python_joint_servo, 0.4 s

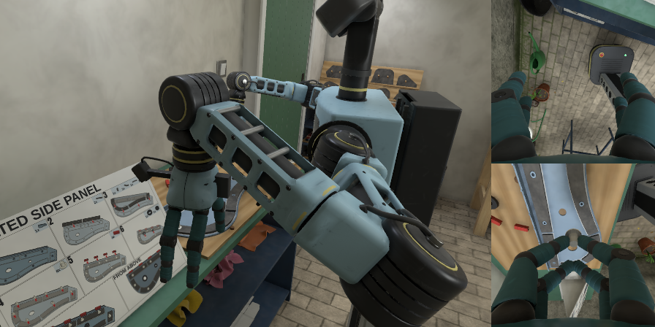R joints 53 79 -44 120 -82 90 55, 407 -285 1030, 6 25 -97, -96 27 1, 7, tips 18 -11 131, 19 12 131, -19 6 130, -19 -5 130. L joints 104 107 -74 130 -73 115 -63, 273 409 1124, 0 0 -100, 0 -100 0, 112, tips 19 66 131, 19 -66 131, -19 -66 131, -19 66 131. Torso joints 724. Base. Camera 118 825 1444, 19 -90 -38, -97 -22 5
right.servo_j([0.919, 1.372, -0.768, 2.090, -1.438, 1.566, 0.954])
right.gripper.move(0.007)
right.move_thumb(0.018, -0.011, 0.131)
right.move_index(0.019, 0.012, 0.131)
right.move_middle(-0.019, 0.006, 0.130)
right.move_ring(-0.019, -0.005, 0.130)
left.servo_j([1.816, 1.866, -1.283, 2.273, -1.273, 2.011, -1.107])
left.gripper.move(0.112)
left.move_thumb(0.019, 0.066, 0.131)
left.move_index(0.019, -0.066, 0.131)
left.move_middle(-0.019, -0.066, 0.131)
left.move_ring(-0.019, 0.066, 0.131)
torso.move(0.724)
base.move(0.000, 0.000, 0.000)

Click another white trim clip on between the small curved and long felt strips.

right.servo_j([1.120, 0.850, -0.935, 1.838, -1.676, 1.675, 1.153])
right.gripper.move(0.000)
right.move_thumb(0.019, 0.002, 0.125)
right.move_index(0.019, -0.007, 0.121)
right.move_middle(-0.019, -0.011, 0.121)
right.move_ring(-0.019, 0.011, 0.120)
left.servo_j([1.817, 1.867, -1.281, 2.272, -1.269, 2.014, -1.107])
torso.move(0.723)
